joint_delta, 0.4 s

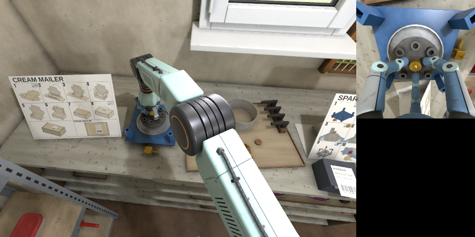R joints -47 62 45 -5 70 -117, 456 507 932, 0 0 -100, -97 25 0, 36, tips 0 -26 147, 23 13 146, -22 13 146. Torso joints 302. Base. Camera 40 234 1545, 56 20 -81, 33 -94 0

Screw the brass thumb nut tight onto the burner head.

R501499503503497021479t500508498i493496497m508496497
